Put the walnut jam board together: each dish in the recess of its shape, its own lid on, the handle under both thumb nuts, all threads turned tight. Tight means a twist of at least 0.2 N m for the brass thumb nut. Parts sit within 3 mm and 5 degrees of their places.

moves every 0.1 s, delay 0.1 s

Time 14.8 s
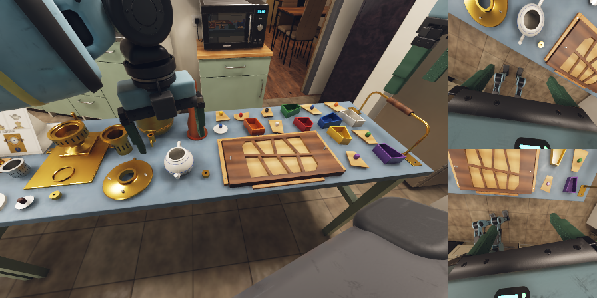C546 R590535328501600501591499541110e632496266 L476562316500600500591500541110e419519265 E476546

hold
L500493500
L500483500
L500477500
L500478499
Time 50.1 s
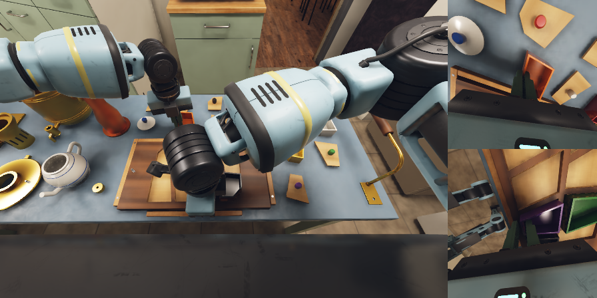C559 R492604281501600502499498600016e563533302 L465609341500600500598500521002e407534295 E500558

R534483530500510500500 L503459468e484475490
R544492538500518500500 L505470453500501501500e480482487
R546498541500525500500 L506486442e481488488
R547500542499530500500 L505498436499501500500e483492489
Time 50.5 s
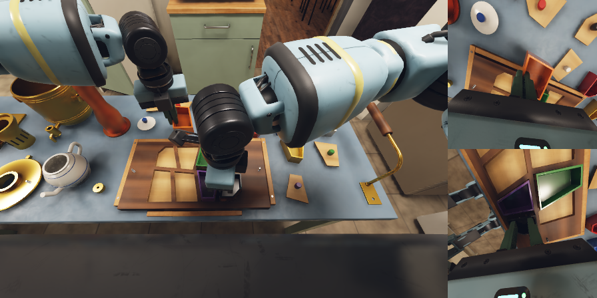C559 R502596291501600502510498599023e579528300 L466595332500600501598500521002e401524292 E500558

R547499542499532500500 L506500436e487493491
R548501542500533500500 L506502438
R549501543500534500500 L505504441
R547500542500533500500e529500485 L504507458500501500500
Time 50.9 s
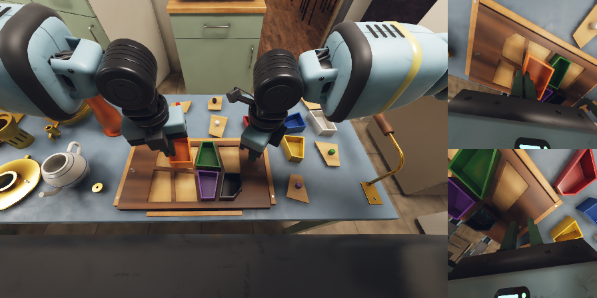C559 R525596310501600500558499581023e599529294 L469593301500600500598500520002e395521288 E500558

R547500542500533500500e524498486 L503511475
R547500543501533500500 L501508488
R548501543501532500500 L500504495
R546503541501525500500 L500501499
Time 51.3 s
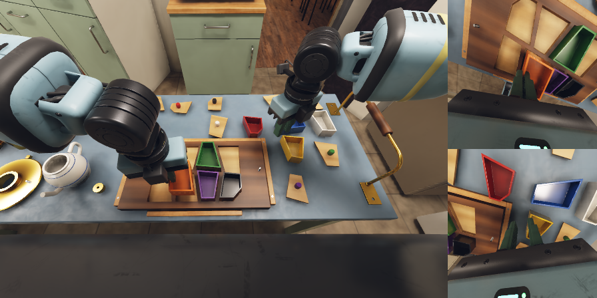C559 R546596329500600500590500543023e610530288 L470597289500600500598500519002e396522289 E500558

R542505537500517499500
R530510527500510499500
R517512516501504500500
R507509507501501500500
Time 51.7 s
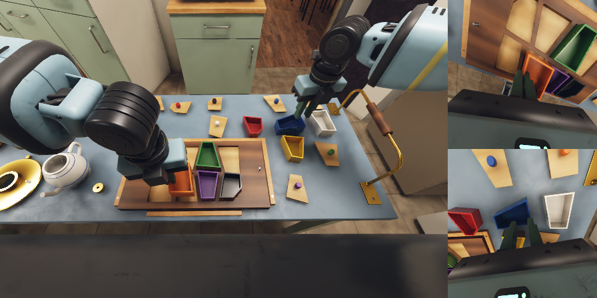C559 R564599344500600499599500516023e613533286 L470597288500600500598500519002e395523289 E500558

hold
hold
R500500500
Re499497501
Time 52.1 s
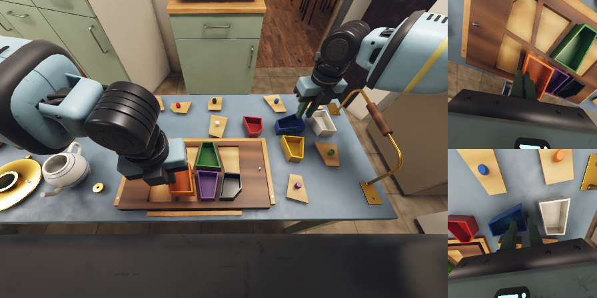C559 R566601346500600500599500515023e613534286 L470597288500600500598500519002e396523289 E500558

R500500500
hold
hold
hold
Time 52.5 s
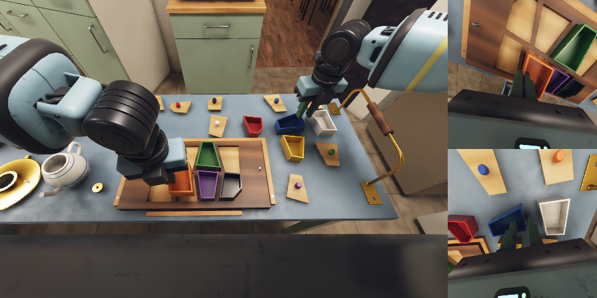C559 R566600345500600500599500515023e613533286 L470597288500600500598500519002e396522289 E500558

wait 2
R501505499 L501508498
R502509498 L501516497
R503512498 L501518497
R502511499 L501514499
